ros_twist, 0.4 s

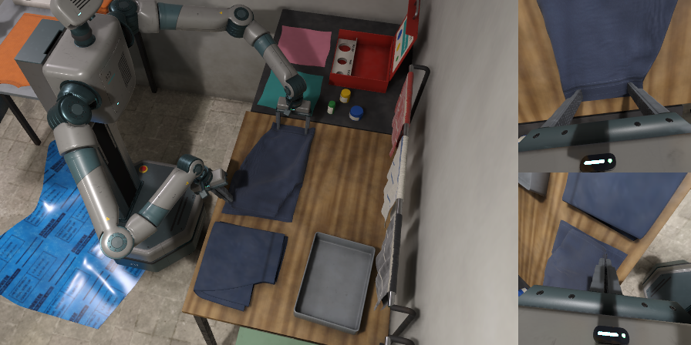R 557 -213 879, 41 13 -91, -86 -28 -42, 3. L 725 210 819, 0 -1 -100, -100 0 0, 108. Base. Camera 899 -1053 2436, -14 53 -84, 98 22 -2

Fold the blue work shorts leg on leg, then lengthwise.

right_twist: {linear: {x: -0.011, y: -0.008, z: -0.033}, angular: {x: 0.05, y: -0.16, z: -0.08}}
right_gripper: {position: 0.001}
left_twist: {linear: {x: 0.000, y: 0.000, z: 0.000}, angular: {x: 0.00, y: 0.00, z: 0.00}}
left_gripper: {position: 0.108}
cmd_vel: {linear: {x: 0.000, y: 0.000}, angular: {z: 0.000}}
